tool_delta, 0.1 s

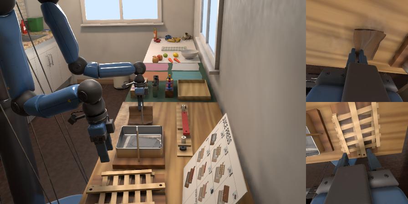R -169 516 777, 14 99 -1, -2 0 -100, 59. L -85 637 1411, 0 100 -7, -4 -7 -100, 13. Base. Camera 709, -1 40 92, 100 3 0

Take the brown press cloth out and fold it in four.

R500500500 L500508487500500501494 B500500500
